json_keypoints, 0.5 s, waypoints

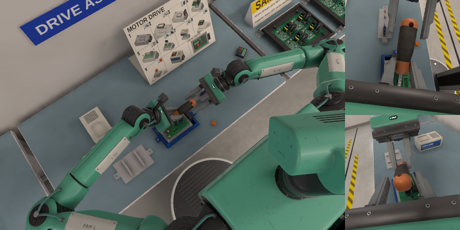R 409 -57 198, 16 89 -43, 98 -18 0, 52. L 421 7 173, -13 -72 -68, -98 18 0, 26. Base. Camera 174 228 1064, 27 -22 -94, -62 -79 1
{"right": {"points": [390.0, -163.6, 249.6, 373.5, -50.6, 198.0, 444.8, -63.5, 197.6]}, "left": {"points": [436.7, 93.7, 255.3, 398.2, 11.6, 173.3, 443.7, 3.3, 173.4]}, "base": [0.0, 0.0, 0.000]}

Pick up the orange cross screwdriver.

{"right": {"points": [394.2, -137.2, 238.3, 377.9, -24.1, 186.8, 449.2, -37.2, 186.5]}, "left": {"points": [436.6, 94.1, 255.4, 406.1, 10.5, 173.6, 435.7, 5.0, 173.6]}, "base": [0.0, 0.1, 0.000]}
